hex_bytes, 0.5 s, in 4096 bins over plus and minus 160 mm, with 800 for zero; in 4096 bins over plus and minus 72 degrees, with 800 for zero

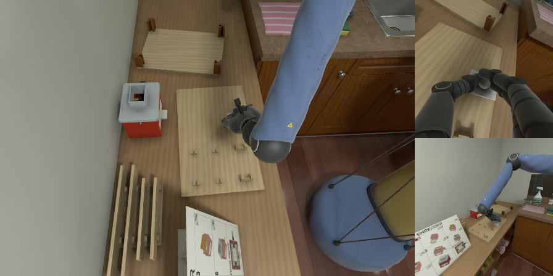R 127 756 549, -6 68 73, 93 -23 30, 4, tips 0 -16 176, 15 -2 173, -15 23 179. Base. Camera 843, 2 86 51, 100 -2 0

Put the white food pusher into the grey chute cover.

A628265F48BD7DA778FFF800800800800800800800800800800800800
